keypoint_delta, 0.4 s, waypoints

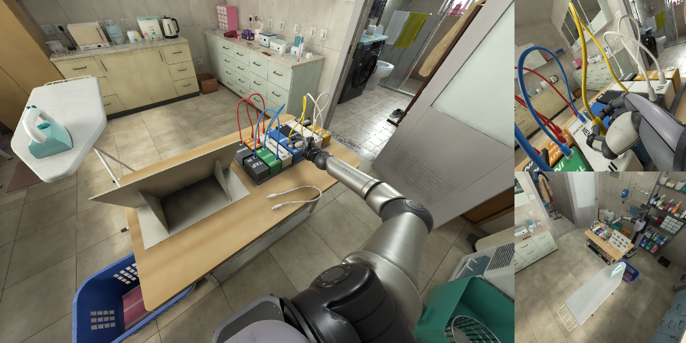R 133 479 613, -88 23 42, 45 9 89, 3, tips 14 27 90, 16 47 92, 5 38 52, -8 36 47. Base. Head -28 48. Camera 1374, 0 74 67, 100 0 0

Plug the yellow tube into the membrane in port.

R495507500505502511502501502t502517492i504482486m500500500r500500500 B500500500 E501500
